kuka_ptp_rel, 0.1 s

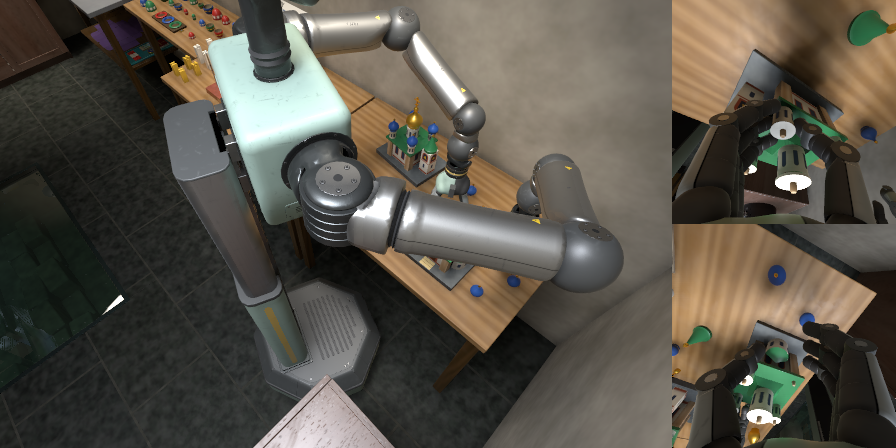R joints 88 41 -110 97 -68 -4 -87, 522 -241 972, 0 0 -100, -63 -78 0, 44, tips 0 -31 145, 23 30 147, 0 30 147, -23 30 146. L joints 84 6 -113 84 -59 2 -49, 473 -45 935, -8 -13 -99, 79 -62 2, 20, tips 0 19 145, 23 -13 146, 0 -19 147, -23 -13 145. Torso joints 893. Base. Camera -33 -574 1865, 16 54 -82, 93 -36 -5

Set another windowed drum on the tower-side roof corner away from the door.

R: GRIP(43.9)
L: GRIP(23.7)
L: SET_thumb({thumb_x 0.0, thumb_y 1.8, thumb_z 0.3})
L: SET_index({index_x 0.0, index_y -2.3, index_z 0.0})
L: SET_middle({middle_x 0.0, middle_y -2.4, middle_z 0.4})
L: SET_ring({ring_x 0.0, ring_y -1.9, ring_z 0.0})
